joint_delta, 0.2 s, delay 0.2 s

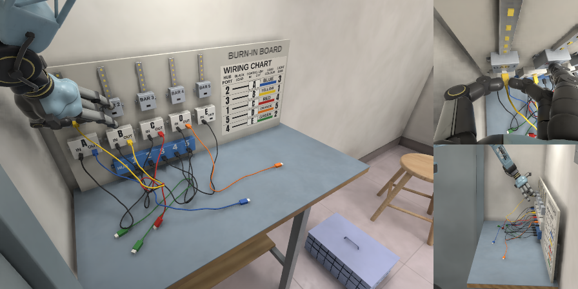R joints -32 72 32 72 79 -49 18, 774 622 263, 68 3 -73, 11 -99 5, 7, tips 0 -15 156, 30 95 176, 0 15 162, -30 95 176. Torso joints 773. Camera 147 392 505, 83 -22 -51, -27 -96 -3

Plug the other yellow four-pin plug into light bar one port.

R500492497519490497521493t500519489m500464470r500500500
